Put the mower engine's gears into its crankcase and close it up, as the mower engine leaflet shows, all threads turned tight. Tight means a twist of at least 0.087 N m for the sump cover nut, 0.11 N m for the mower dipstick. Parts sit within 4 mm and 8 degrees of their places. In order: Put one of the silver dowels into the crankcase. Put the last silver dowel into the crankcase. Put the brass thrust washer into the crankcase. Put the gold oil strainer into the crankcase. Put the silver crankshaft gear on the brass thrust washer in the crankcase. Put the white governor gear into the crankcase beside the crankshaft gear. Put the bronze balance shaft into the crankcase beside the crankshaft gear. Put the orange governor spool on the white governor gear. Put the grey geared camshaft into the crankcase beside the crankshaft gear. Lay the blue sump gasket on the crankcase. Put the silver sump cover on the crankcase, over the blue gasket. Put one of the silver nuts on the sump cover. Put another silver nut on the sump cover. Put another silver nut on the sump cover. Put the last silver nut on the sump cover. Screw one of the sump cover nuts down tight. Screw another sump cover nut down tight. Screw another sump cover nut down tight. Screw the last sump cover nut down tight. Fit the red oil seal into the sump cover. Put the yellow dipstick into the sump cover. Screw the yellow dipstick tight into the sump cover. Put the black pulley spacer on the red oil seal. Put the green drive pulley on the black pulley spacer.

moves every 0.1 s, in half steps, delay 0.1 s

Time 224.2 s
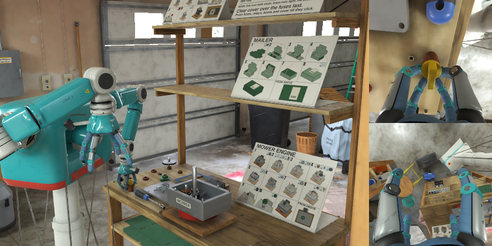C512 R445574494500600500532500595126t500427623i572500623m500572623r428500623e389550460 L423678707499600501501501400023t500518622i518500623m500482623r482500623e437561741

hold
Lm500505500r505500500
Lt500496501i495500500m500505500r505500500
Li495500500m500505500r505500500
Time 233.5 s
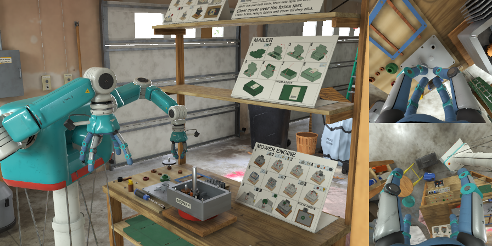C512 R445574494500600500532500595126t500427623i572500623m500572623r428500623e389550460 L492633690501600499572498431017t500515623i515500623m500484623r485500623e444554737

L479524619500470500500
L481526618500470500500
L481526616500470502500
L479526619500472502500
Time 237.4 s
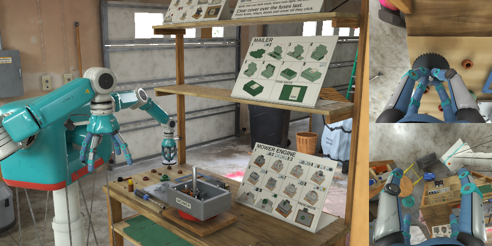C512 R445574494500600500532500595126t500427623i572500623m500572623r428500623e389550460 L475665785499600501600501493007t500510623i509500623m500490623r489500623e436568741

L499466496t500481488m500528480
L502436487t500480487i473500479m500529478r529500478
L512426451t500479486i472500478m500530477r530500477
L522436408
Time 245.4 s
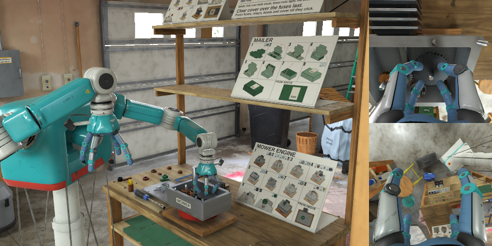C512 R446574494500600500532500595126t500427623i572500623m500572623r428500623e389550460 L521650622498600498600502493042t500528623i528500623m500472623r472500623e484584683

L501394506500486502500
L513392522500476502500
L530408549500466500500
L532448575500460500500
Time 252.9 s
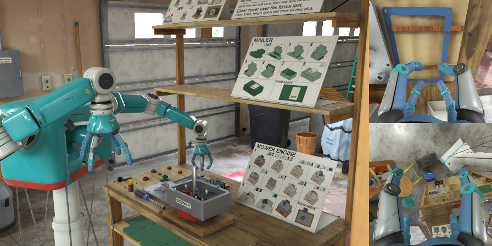C512 R445574494500600500532500595126t500427623i572500623m500572623r428500623e389550460 L522660721503600502509498600042t500528623i528500623m500472623r472500623e456576729

L521548534502500498500
L509536514
L503516504502500498500
L500502500
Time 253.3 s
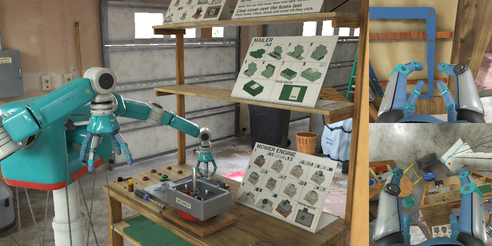C512 R446574494500600500532500595126t500427623i572500623m500572623r428500623e389550460 L527671730503600503509497600042t500528623i528500623m500472623r472500623e460586723

hold
hold
L498512502
L499526504
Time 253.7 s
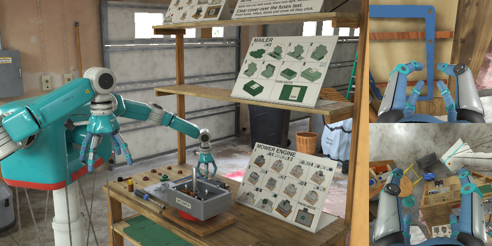C512 R445574494500600500532500595126t500427623i572500623m500572623r428500623e389550460 L527672730504600503509496599042t500528623i528500623m500472623r472500623e460586722

L498530502
L498524500
L498512500
hold
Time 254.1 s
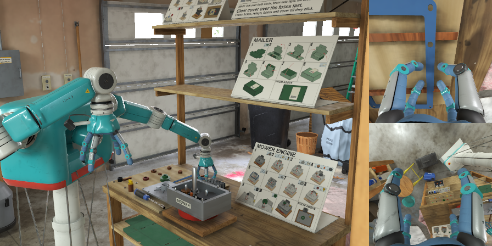C512 R445574494500600500532500595126t500427623i572500623m500572623r428500623e389550460 L527678730504600503509496599042t500528623i528500623m500472623r472500623e462590719

hold
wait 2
L500498500
hold
L500500500
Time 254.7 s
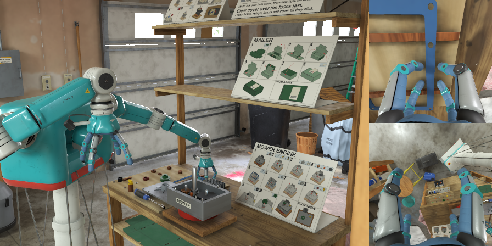C512 R445574494500600500532500595126t500427623i572500623m500572623r428500623e389550460 L527679730504600503509496599042t500528623i527500623m500472623r472500623e462591719

hold
hold
hold
Lt500495500i495500500m500505500r505500500
hold
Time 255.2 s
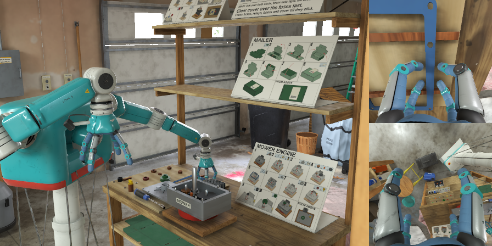C512 R445574494500600500532500595126t500427623i572500623m500572623r428500623e389550460 L527679730504600503509496599041t500528623i528500623m500473623r472500623e462591719

Lt500495500i495500500m500505500
Lt500495500i495500500m500506500r505500500
Lt500495500i495500500m500505500r505500500
Lt500495500i495500500m500505500r505500500
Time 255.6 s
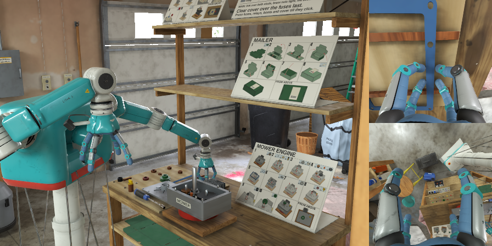C512 R445574494500600500532500595126t500427623i572500623m500572623r428500623e389550460 L527679730504600503509496599029t500521623i522500623m500478623r478500623e462591719

Lt500495500i495500500m500506500r505500500
Lt500499500i497500500m500501500r505500500
Lt500498499i497500499m500504499r503500499
Lt500494497i492500496m500508496r507500496
Lt500490496i487500494m500513494r512500494
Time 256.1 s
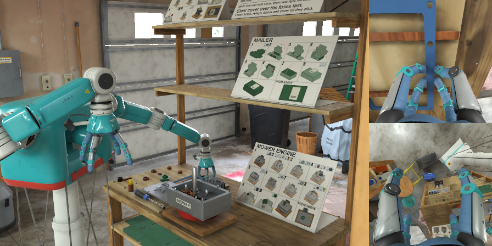C512 R445574494500600500532500595126t500427623i572500623m500572623r428500623e389550460 L527679730504600503509496600024t500518624i519500624m500481624r482500624e462591719

Lt500490495i486500493m500514493r513500493
L498492500i487500494r512500495
L498482500t500495498i493500497m500508497r507500497
L498470500500500502500m500504499
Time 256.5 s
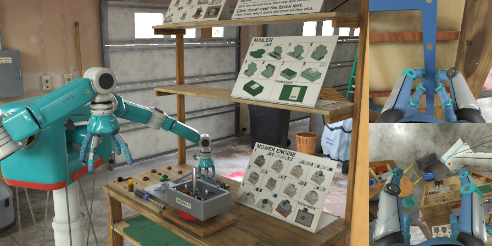C512 R445574494500600500532500595126t500427623i572500623m500572623r428500623e389550460 L527678730504600503509496599004t500509619i508500618m500492618r492500618e462591719

L500460500499500504500
L502456500497500505500t500504504i506500505m500495505r494500505
L500458502495500505500t500501503i508500504m500493504r496500504
L498468500i508500504r498500504
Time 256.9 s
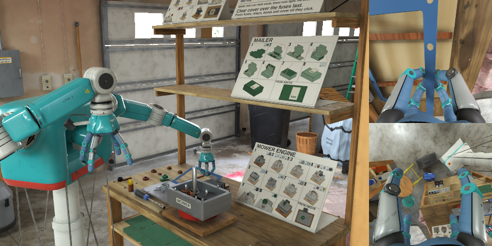C512 R445574494500600500532500595126t500427623i572500623m500572623r428500623e389550460 L527670730501600502509498600006t500510622i510500621m500490621r490500621e462586721

L498484500498500502500t500496501m500496501r502500502
Lt500496501r504500501
L500498500t500495500r505500500
Lt500495500r506500500
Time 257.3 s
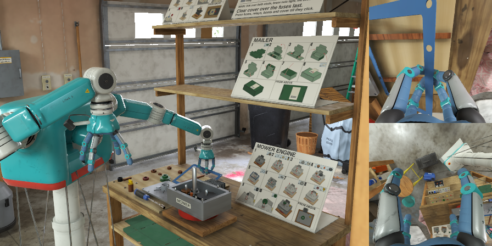C512 R445574494500600500532500595126t500427623i572500623m500572623r428500623e389550460 L527668730499600501509499600009t500508624i516500623m500485623r490500624e462584722

Lt500498499i499500500m500501500r504500499
L498494500t500495497i493500497m500507497r508500495
L498492502502500498500t500491494i487500494m500513494r513500491
L501486504503500493500t500489493i486500493m500515492r516500490
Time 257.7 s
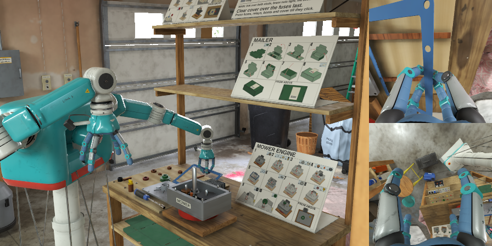C512 R445574494500600500532500595126t500427623i572500623m500572623r428500623e389550460 L527667730500600501509499600005t500506623i513500622m500488622r493500624e462584722

L501478506504500491500t500490494i490500495m500511494
L503470505508500490500m500508496r514500492
L505466505510498488500t500498500i501500503m500499503r504500500
L506464507511498485500
